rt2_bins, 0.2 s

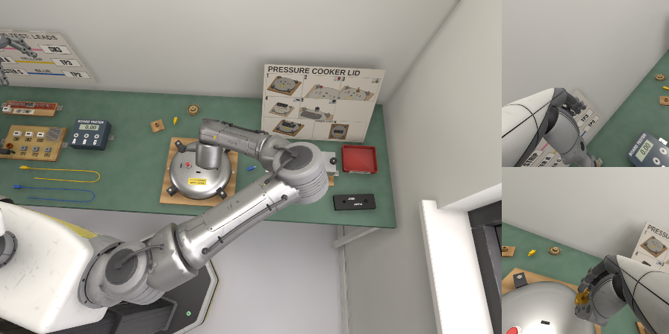R 547 -162 109, 0 18 -98, 100 3 1, 20, tips 15 30 134, 26 66 135, 6 66 135, -11 47 60. L 505 436 359, 0 0 -100, -100 0 0, 104, tips 9 10 133, 25 -112 135, 7 -113 135, -11 -113 131. Base. Camera 149 -454 1084, 35 13 -93, 33 -95 -1

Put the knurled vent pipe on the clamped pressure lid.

0 104 127 122 129 127 145 242 128 128 128 128 128 128 128 128 128 128 128 128 128 128 128 128 128 128 0 128 128 128 128 128 128 128 128 128 128 128 128 128 128 128
